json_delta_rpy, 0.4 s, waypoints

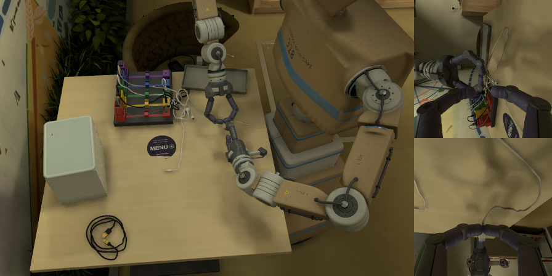R 356 15 84, 5 62 -79, -100 8 0, 0, tips 0 -8 130, 0 7 131. L 362 61 104, -9 -96 -26, 3 26 -97, 22, tips 0 20 130, 0 -19 131. Base. Camera 685 730 1124, -20 -53 -82, -94 34 1

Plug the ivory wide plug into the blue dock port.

{"right": {"position": {"x": 1.1, "y": 3.4, "z": 3.2}, "rotation": {"roll": 0.7, "pitch": -0.2, "yaw": 0.0}, "thumb": {"thumb_x": 0.0, "thumb_y": 12.4, "thumb_z": -8.6}, "index": {"index_x": 0.0, "index_y": -19.0, "index_z": -13.2}}, "left": {"position": {"x": 0.8, "y": -0.3, "z": 0.0}, "rotation": {"roll": -0.3, "pitch": -0.6, "yaw": 0.0}, "grip": 0.15, "thumb": {"thumb_x": 0.0, "thumb_y": -2.0, "thumb_z": 0.0}, "index": {"index_x": 0.0, "index_y": 2.0, "index_z": 0.0}}}
